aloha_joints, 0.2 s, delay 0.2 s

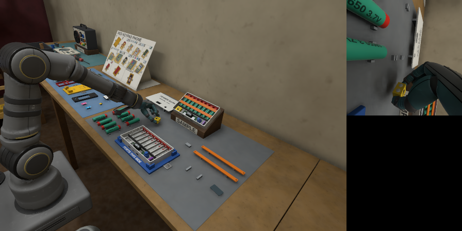R joints -15 8 -5 120 -86 21 46, 534 1 26, 29 -62 -73, 90 43 -1, 12, tips 13 23 104, 13 56 105, 6 38 53. Torso joints 417. Base. Camera 51 -585 508, 60 61 -52, 73 -68 6
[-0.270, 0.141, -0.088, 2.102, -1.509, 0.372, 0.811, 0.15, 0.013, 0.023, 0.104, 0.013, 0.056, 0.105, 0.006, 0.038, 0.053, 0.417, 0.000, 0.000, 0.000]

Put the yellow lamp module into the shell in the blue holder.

[-0.287, 0.147, -0.088, 2.116, -1.628, 0.404, 0.911, 0.00, 0.014, 0.033, 0.101, 0.014, 0.047, 0.102, 0.006, 0.038, 0.053, 0.417, 0.000, 0.000, 0.000]
